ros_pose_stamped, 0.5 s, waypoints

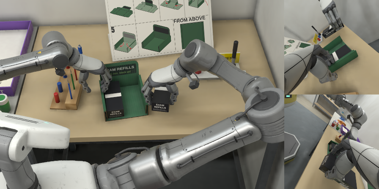R 425 -420 103, 5 2 -100, 39 92 4, 52, tips 12 13 134, 25 81 135, 6 81 135, -11 81 131. L 582 -227 66, 1 -1 -100, 6 100 -1, 35, tips 14 -25 134, 25 -77 135, 6 -76 135, -12 -77 131. Base. Camera -530 -152 1107, 70 -15 -70, -24 -97 -3
right_pose: {position: {x: 0.4246, y: -0.4196, z: 0.1035}, orientation: {x: 0.199, y: 0.980, z: 0.015, w: 0.021}}
right_gripper: {position: 0.0518}
right_thumb: {thumb_x: 0.0125, thumb_y: 0.0135, thumb_z: 0.1341}
right_index: {index_x: 0.0246, index_y: 0.0815, index_z: 0.1351}
right_middle: {middle_x: 0.0064, middle_y: 0.0815, middle_z: 0.1353}
right_ring: {ring_x: -0.0111, ring_y: 0.0815, ring_z: 0.1314}
left_pose: {position: {x: 0.5822, y: -0.2268, z: 0.0656}, orientation: {x: 0.029, y: 1.000, z: -0.005, w: 0.004}}
left_gripper: {position: 0.0352}
left_thumb: {thumb_x: 0.0143, thumb_y: -0.0247, thumb_z: 0.1340}
left_index: {index_x: 0.0248, index_y: -0.0765, index_z: 0.1354}
left_middle: {middle_x: 0.0064, middle_y: -0.0755, middle_z: 0.1347}
left_ring: {ring_x: -0.0115, ring_y: -0.0772, ring_z: 0.1313}
base: {forward: 0.0000, left: 0.0000, turn_left: 0.000}

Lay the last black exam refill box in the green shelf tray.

right_pose: {position: {x: 0.4246, y: -0.3371, z: 0.1055}, orientation: {x: 0.025, y: 0.999, z: 0.021, w: 0.015}}
right_gripper: {position: 0.0371}
right_thumb: {thumb_x: 0.0125, thumb_y: 0.0355, thumb_z: 0.1310}
right_index: {index_x: 0.0238, index_y: 0.0707, index_z: 0.1332}
right_middle: {middle_x: 0.0066, middle_y: 0.0747, middle_z: 0.1341}
right_ring: {ring_x: -0.0110, ring_y: 0.0776, ring_z: 0.1310}
left_pose: {position: {x: 0.5816, y: -0.2261, z: 0.0570}, orientation: {x: 0.031, y: 1.000, z: 0.002, w: -0.001}}
left_gripper: {position: 0.0392}
left_thumb: {thumb_x: 0.0144, thumb_y: -0.0242, thumb_z: 0.1340}
left_index: {index_x: 0.0246, index_y: -0.0774, index_z: 0.1354}
left_middle: {middle_x: 0.0067, middle_y: -0.0836, middle_z: 0.1388}
left_ring: {ring_x: -0.0116, ring_y: -0.0778, ring_z: 0.1313}
base: {forward: -0.0002, left: 0.0000, turn_left: 0.000}
